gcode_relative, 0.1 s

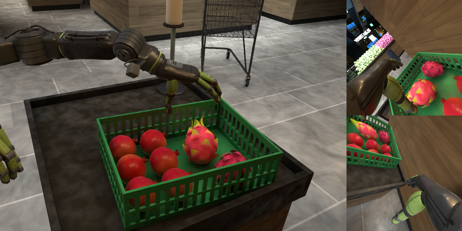R 466 30 186, 0 0 -100, 100 0 0, 96, tips 15 -12 123, 21 106 124, 4 106 125, -13 107 122, -28 104 102. L 773 383 184, 33 11 -94, -91 -20 -35, 96, tips 15 19 119, 21 -113 120, 4 -114 121, -12 -114 118, -28 -110 98. Camera 908 -287 563, -23 82 -52, 96 29 4

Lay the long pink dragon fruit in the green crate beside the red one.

T2 G91 G1 X-19.6 Y-3.7 Z10.9 A-0.6 B1.4 C-0.5 S96.0
